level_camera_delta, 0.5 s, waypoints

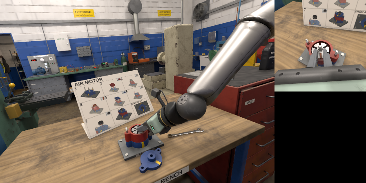R -11 285 434, -65 57 50, 61 0 79, 14. Base. Camera 377, -3 29 96, 99 11 0

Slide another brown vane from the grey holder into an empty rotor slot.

R510483495500500500500
